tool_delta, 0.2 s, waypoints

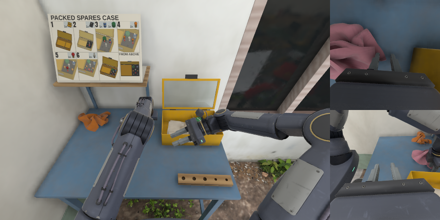R 40 501 371, -90 42 -14, -15 0 99, 33. L -102 678 638, 0 96 27, 100 0 -1, 31. Base. Head 0 41. Camera 696, 0 66 75, 100 0 0

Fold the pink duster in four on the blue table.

R500500500 L499500504 B500500500
